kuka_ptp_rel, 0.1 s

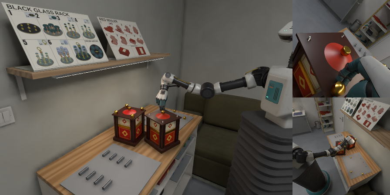R joints 59 25 50 54 -102 -72, 595 -356 237, 3 4 -100, 39 92 5, 28, tips 15 26 124, 23 69 126, 6 68 125, -10 43 56, -22 42 51. Torso joints 443. Base. Camera 790 782 724, -5 -94 -33, -100 6 0

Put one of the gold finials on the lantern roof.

PTP_REL {A1 0.15, A2 -0.31, A3 0.02, A4 -0.93, A5 -0.38, A6 0.21}
GRIP(29.0)
